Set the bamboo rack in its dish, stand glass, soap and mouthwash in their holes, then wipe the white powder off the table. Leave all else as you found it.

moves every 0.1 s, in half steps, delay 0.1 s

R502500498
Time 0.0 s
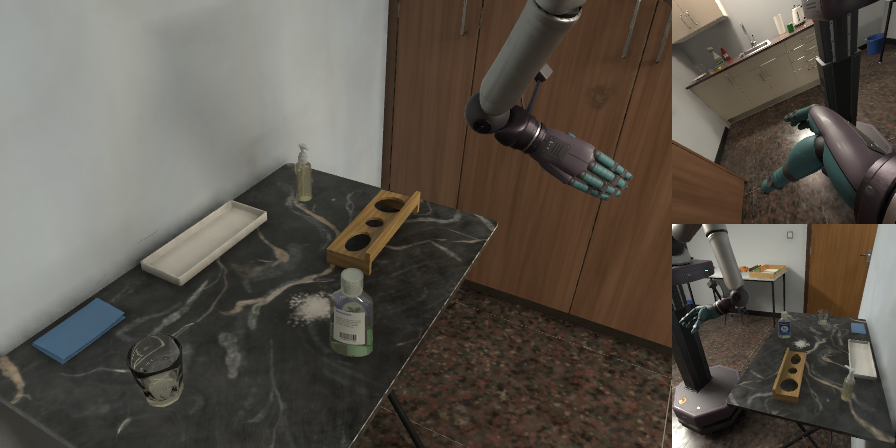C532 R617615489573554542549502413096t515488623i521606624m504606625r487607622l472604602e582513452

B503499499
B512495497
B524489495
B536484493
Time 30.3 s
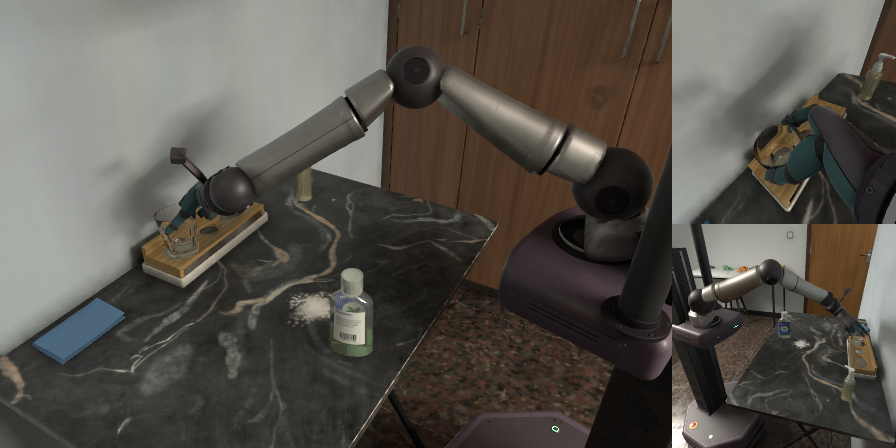C532 R420646496430571509512500599075t517503625i523596627m506590625r490543556l478541551e531570481

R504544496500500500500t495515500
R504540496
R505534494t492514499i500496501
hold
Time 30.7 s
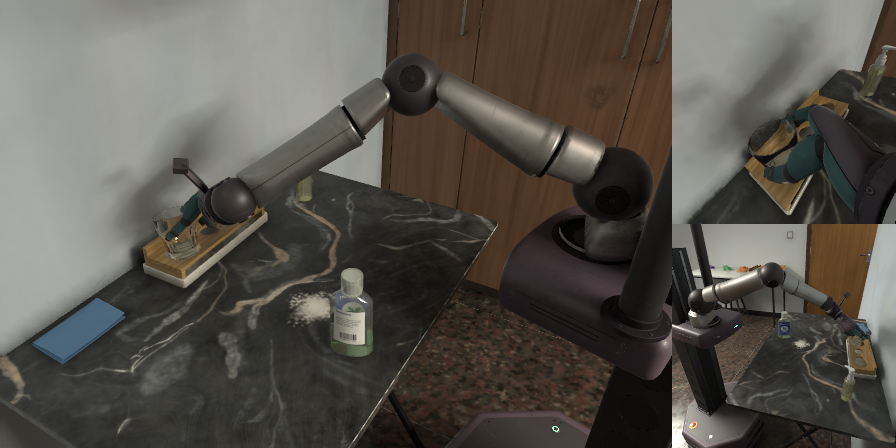C532 R420651497429570510513499599073t519505625i523598626m507589626r490543556l478541551e529573481

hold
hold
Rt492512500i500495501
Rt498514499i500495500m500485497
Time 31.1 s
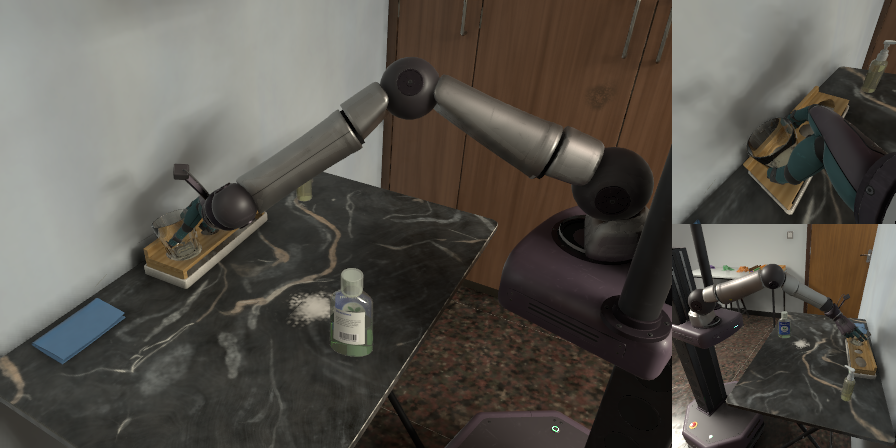C532 R420654496430571509513500599071t512506624i524596627m506588626r490543556l478541551e529575480

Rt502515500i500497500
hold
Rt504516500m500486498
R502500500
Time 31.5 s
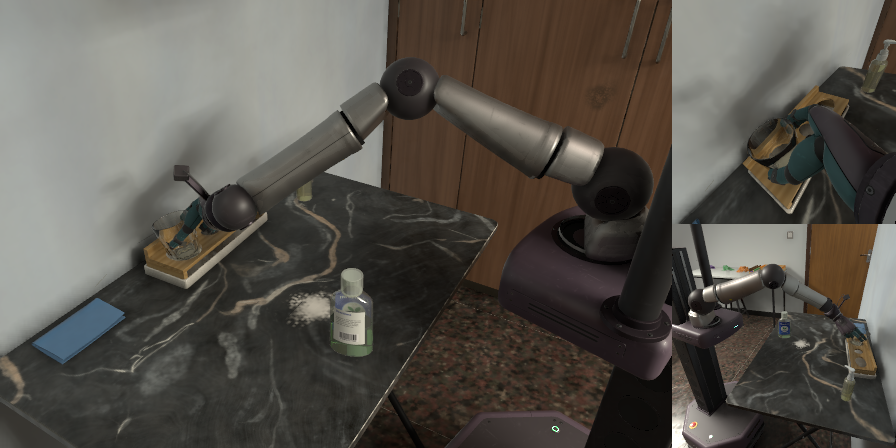C532 R420654496430571509512500599070t512505625i524594627m507587625r490543556l478541551e529575480

R502502500
R502506500
R504508500
R504510500
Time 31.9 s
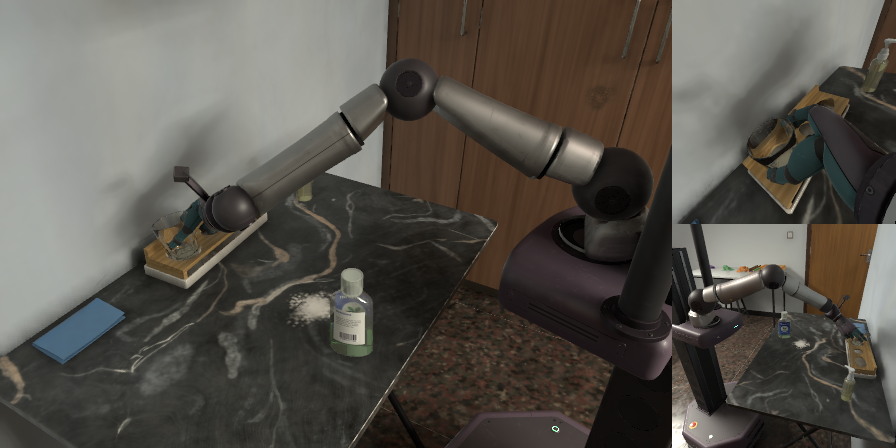C532 R420655496430571509512500599070t514505625i524594627m507587625r490543556l478541551e529575480

R502510500
R502510500
R502510500t503516499m499487498
R502508500
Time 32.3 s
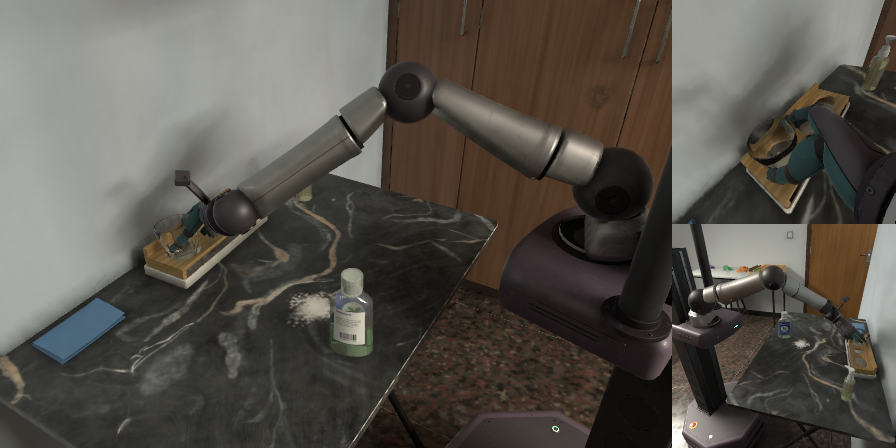C532 R420657496430571509512500599070t514505625i524594627m507587625r490543556l478541551e528576480

R502506500
R502496500
hold
hold
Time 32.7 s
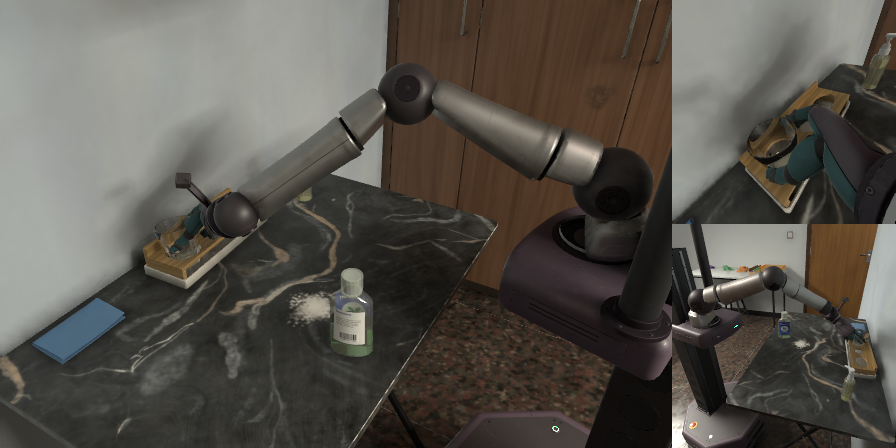C532 R420657496430570509512500599070t515506624i523594627m506587625r490543556l478541551e528577480

R502496500
hold
hold
R502496500t500514500i500499500m500489499
Rt500506500m500495500
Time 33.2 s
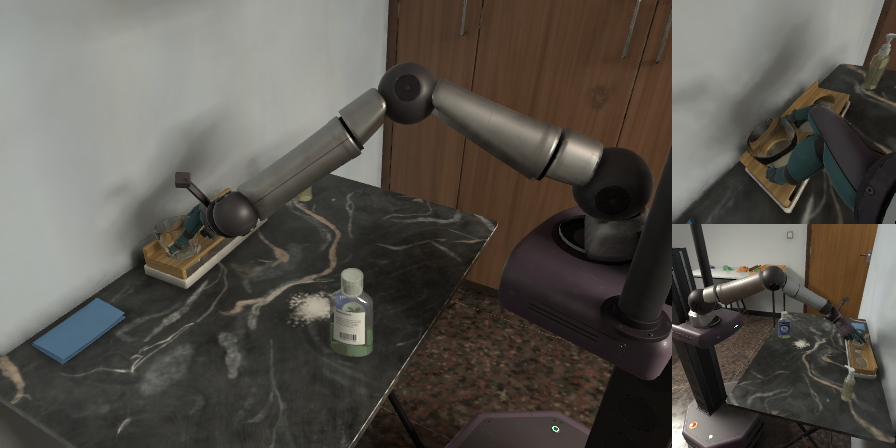C532 R420657496430571509512500599070t515506624i523594627m506587625r490543556l478541551e528577480

Rt500499500i500501500m500501500
Rt501497500i500503500m500503500
Rt501496500i500502501m500505500
Rt501487500i500507499m500515500r500498504l500500502
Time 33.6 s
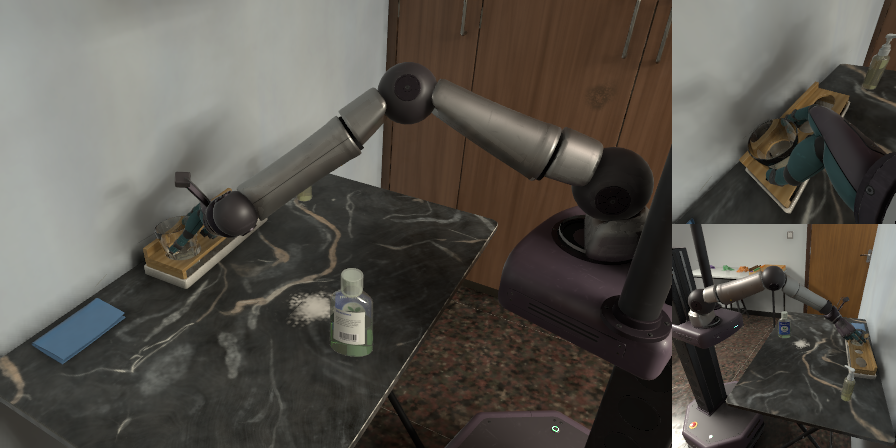C532 R420657496430571509512500599075t515503624i523597627m506589625r490543556l478541551e528577480

Rt501486498i500507498l500499503
Rt500492498i500506498m500508499r500498507l501498506
Rt500499500i501504499r500500504
Rr500500504l500500503
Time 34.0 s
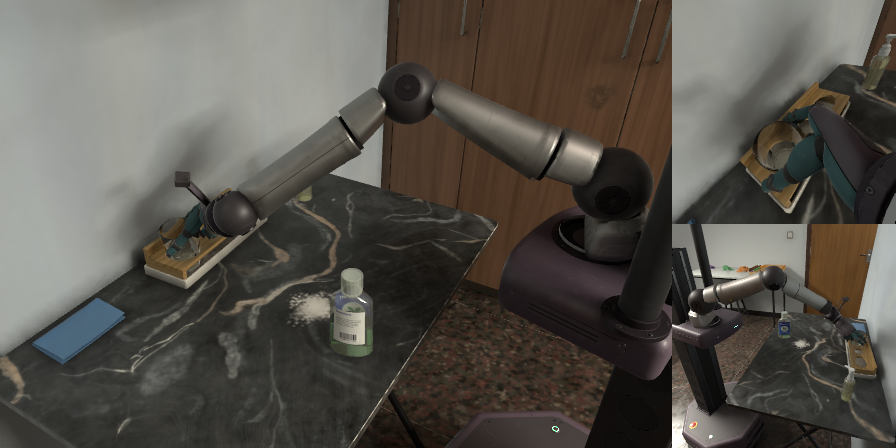C532 R420657496430571509512500599096t516490623i523604625m506603625r490541562l479540556e528577480

R506494501t500505501i500495501m501497500r500499504l500500503
R522474502500502500500t500509502r500499503
R544448506500504500500t500503500
R570426521500510502500t500505501i500498501m500496501
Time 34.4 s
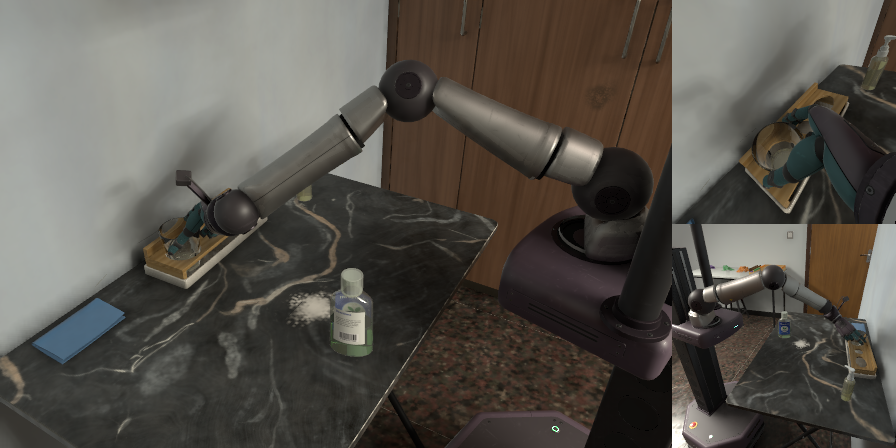C532 R421655496430571509513500599089t515496625i523600626m507600625r490540566l478539559e528576480

R590418541500516502500t500498500i500499500m500499501
R602422565502520502500t500498500
R606432581502524502500t500498499i500500499
R607444595502526502500m500501499
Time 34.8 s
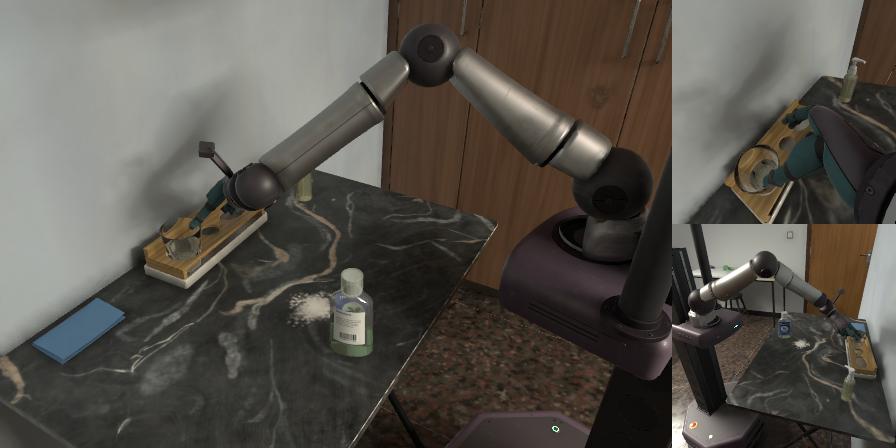C532 R434644502430570515521500598089t515494625i523598626m507599626r490540566l478539559e536562484

R606454605502528502500
R603460611502528502500
R603466613502530502500
R601468613500530502500
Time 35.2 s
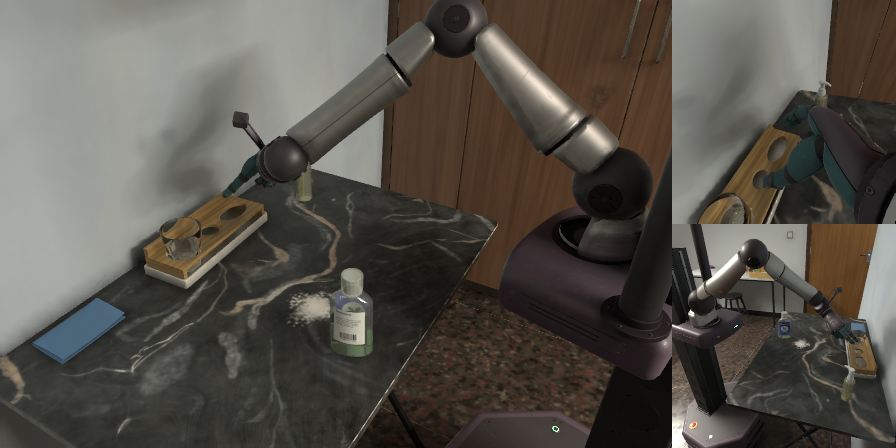C532 R450636519432569526535499594090t515494624i523599625m507600625r490540566l478539559e546552489

R601468615500530504500
R601470615502530504500
R601472615502530504500
R595478610502530502500
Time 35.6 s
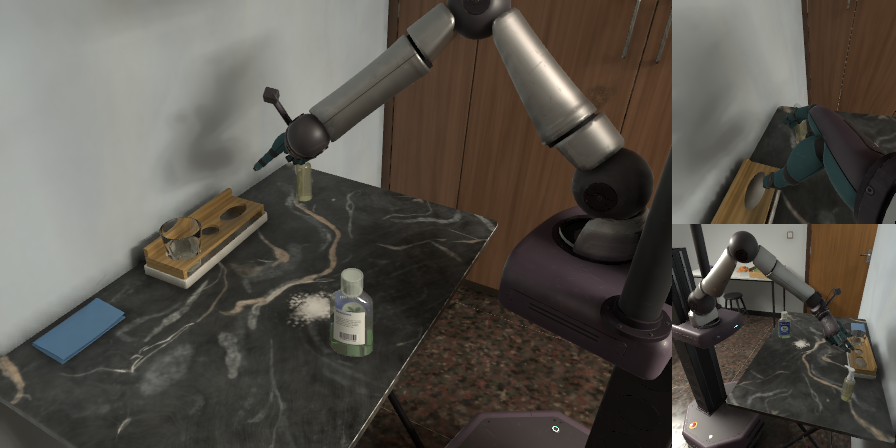C532 R466632537436567537549500587090t515494624i523599625m507600625r490540566l478539559e555546493

R590486604502530502500
R581500593502528502500
R569514577502528502500
R551528555502524502500
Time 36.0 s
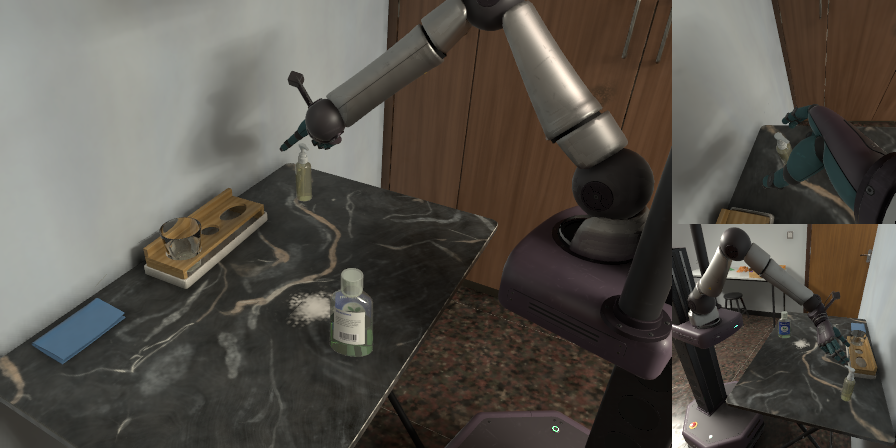C532 R479630554441566547562500578090t515494624i523599625m507600625r490540566l478539559e561543497

R533538535502520502500
R518532518500514502500
hold
hold
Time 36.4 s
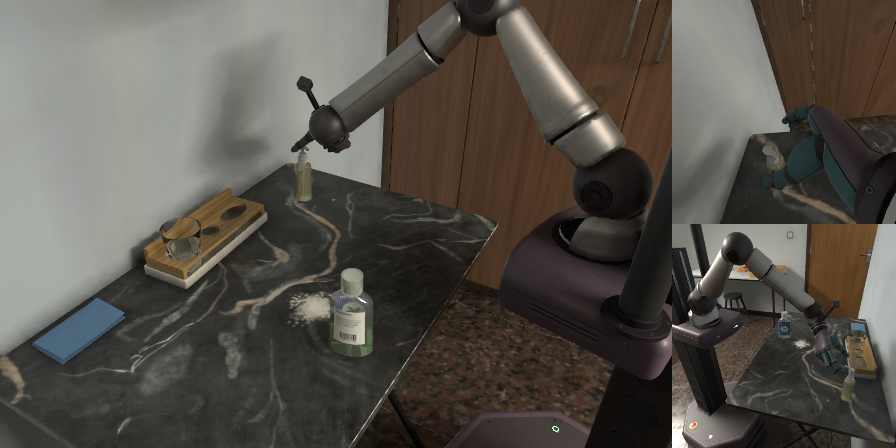C532 R484635560446565553570500571090t515494624i523599625m507600625r490540566l478539559e560547499

hold
hold
R495520506t500506500i500494500m500494500
R489542513
R482564520502500500500t500506500i500495500m500494500
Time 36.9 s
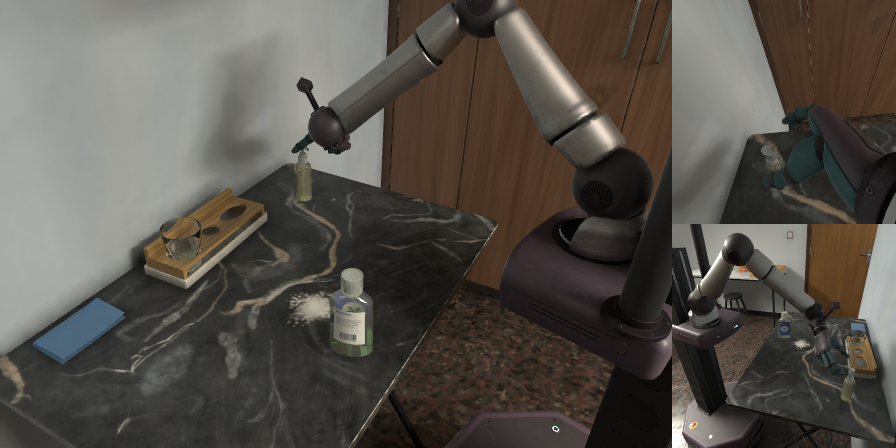C532 R485636560446565554571500571087t515496624i523597625m507598625r490540566l478539559e560548500

R477572524t500506500i500494500m500495500
R477570524t500506500i500494500m500495500
R480566522t500506500i500494500m500495500
R484556518t500506500i500495500m500495500
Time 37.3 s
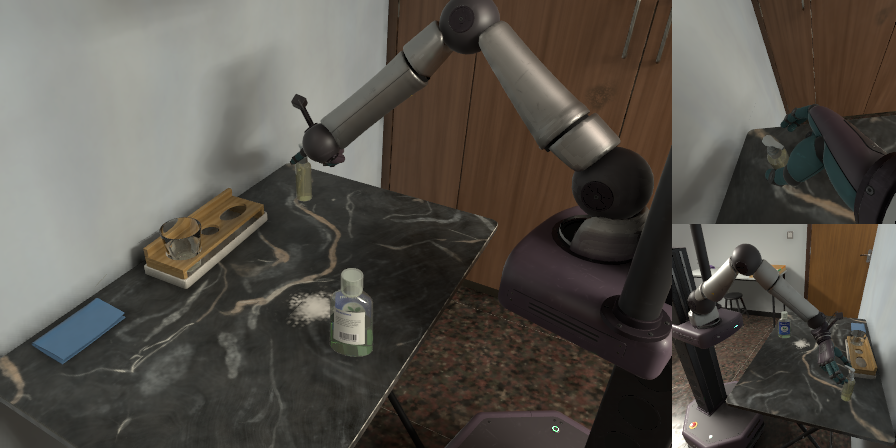C532 R481647564446565554571500571070t515504624i523589625m507590625r490540566l478539559e554556503

R489546513t500505500i500494500m500495500
R493528507t500505500i500495500m500495500
R498514504t500505500i500495500m500495500
Rt500504500i500495500m500495500
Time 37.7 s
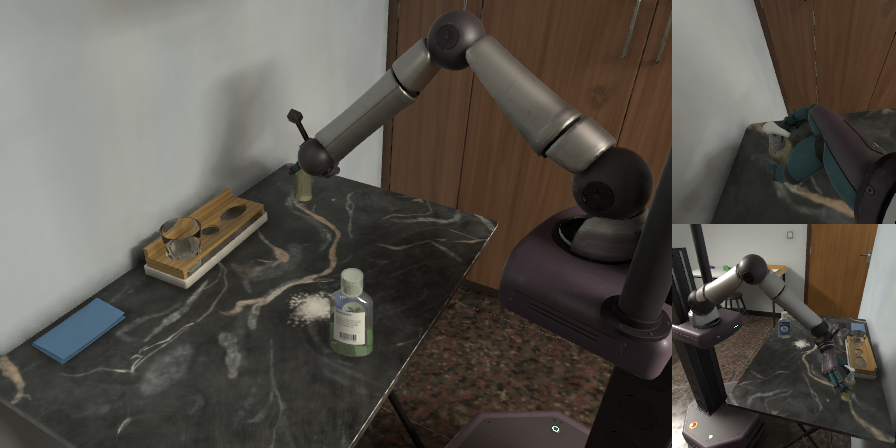C532 R478655566446565554571500571057t515511624i523582625m507584625r490540566l478539559e550563505

Rt500504500i500495500m500495500
Rt500504500i500495500m500495500
Rt500504500i500495500m500495500
Rt500504500i500495500m500495500
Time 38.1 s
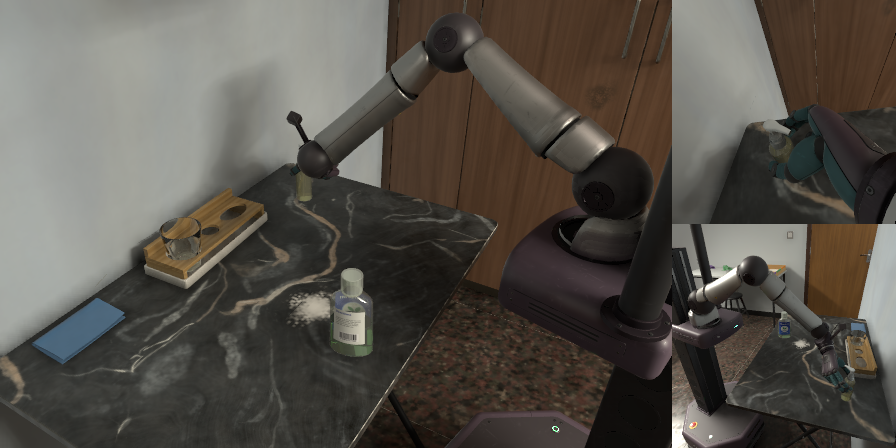C532 R478655566446565554571500571046t515516624i523576625m506578625r490540566l478539559e550563505

Rt500504500i500495500m500495500
Rt500504500i500496500m500495500
Rt500504500i500496500m500495500
Rt500499500i500495500m500495500
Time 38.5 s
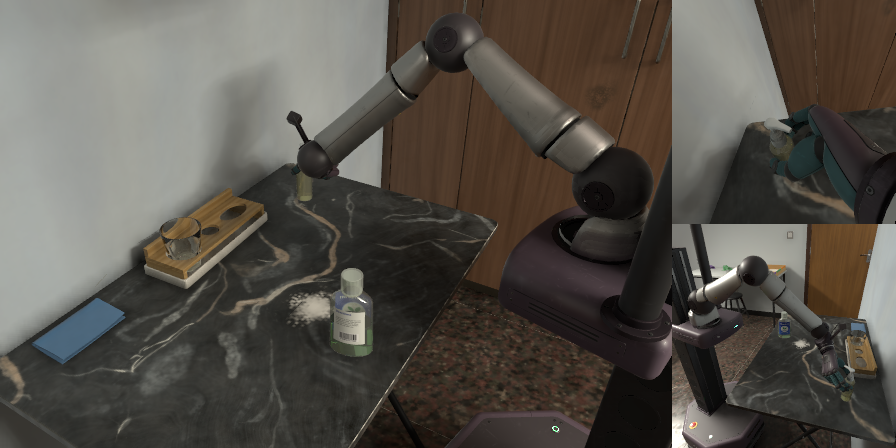C532 R478655566446565554571500571036t515520624i523570625m506572625r490540566l478539559e550563505

Rt499500500i501500500m499500500
Rt500508499i500498499m500498499r500500499
Rt501516497i499496499m500496498r500500497l500500497
Rt501519496i499492498m500493498l501500497
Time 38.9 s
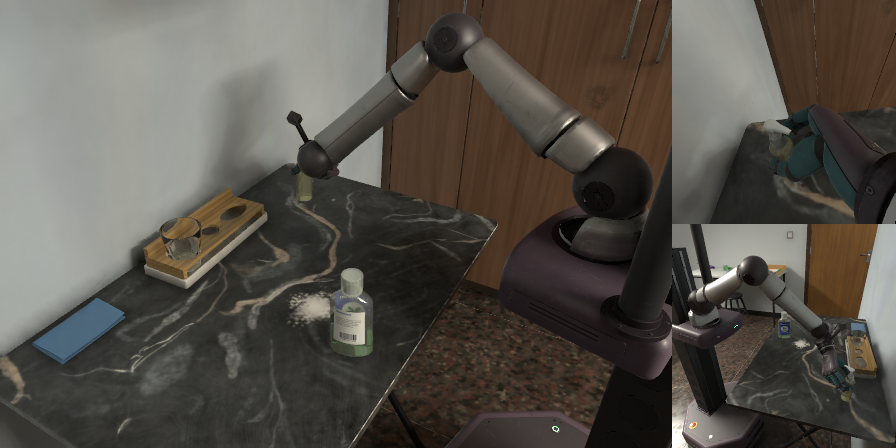C532 R478655566446565554571500571035t515519624i524568625m506570625r490540566l478539559e550563505

Rm500492497r500500497
Ri499491498m500491498r500500497l501501498
Rl501500498
R502494498r500500497l500500498
